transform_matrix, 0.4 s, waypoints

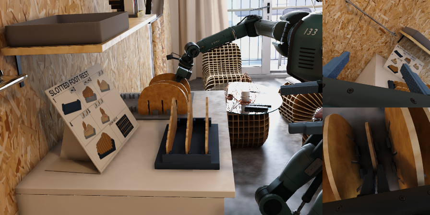R 496 -557 65, 43 -9 -90, -19 -98 0, 6. L 354 508 298, 97 -23 -7, -19 -92 35, 110. Base. Camera 646 1229 546, -4 -95 -30, -100 6 -5
right matrix: 0.883 -0.192 0.428 0.496 -0.171 -0.981 -0.087 -0.557 0.437 0.004 -0.900 0.065; gripper: 0.006
left matrix: 0.147 -0.188 0.971 0.354 0.331 -0.916 -0.228 0.508 0.932 0.355 -0.073 0.298; gripper: 0.110
base: 0.000 0.000 0.000

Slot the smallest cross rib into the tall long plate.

right matrix: 0.888 -0.183 0.421 0.496 -0.164 -0.983 -0.081 -0.557 0.429 0.003 -0.903 0.078; gripper: 0.000
